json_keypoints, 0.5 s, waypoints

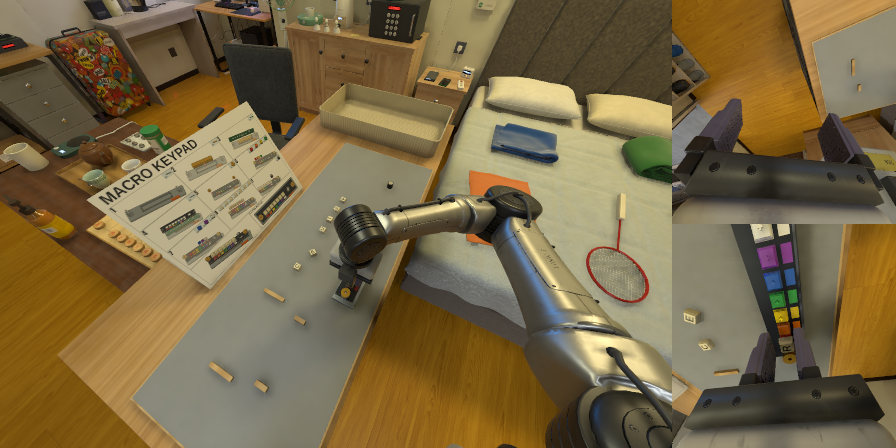R 385 -174 80, 0 0 -100, -85 -53 0, 25. L 351 408 338, 0 0 -100, 0 -100 0, 94. Base. Head -30 54. Camera 223 -36 571, 51 -29 -81, -50 -87 0
{"right": {"points": [384.7, -174.5, 200.5, 403.9, -162.0, 80.5, 365.6, -186.3, 80.4]}, "left": {"points": [351.0, 407.5, 457.6, 351.0, 350.6, 337.6, 350.9, 464.6, 337.6]}, "base": [0.0, 0.0, 0.000], "head": [-0.518, 0.947]}

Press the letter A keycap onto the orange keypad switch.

{"right": {"points": [551.9, -243.5, 209.1, 571.1, -231.1, 89.2, 532.7, -255.3, 89.1]}, "left": {"points": [351.4, 407.3, 457.5, 351.4, 350.4, 337.5, 351.2, 464.4, 337.5]}, "base": [-0.1, 0.1, 0.000], "head": [-0.516, 0.947]}
